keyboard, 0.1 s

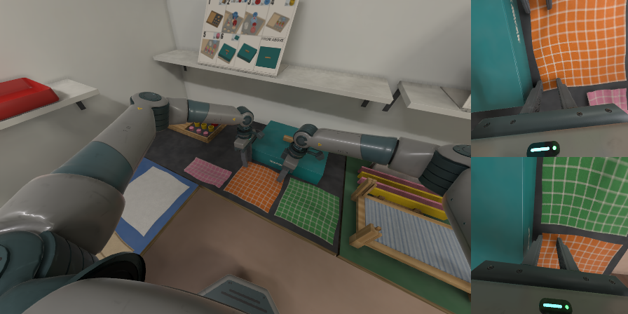R 219 601 466, -12 99 7, -50 0 -86, 36. L 62 601 559, 12 99 -7, -51 0 -86, 36. Base. Head 18 45. Camera 1376, 0 71 70, 100 0 0

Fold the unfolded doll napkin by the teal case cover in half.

R> x3
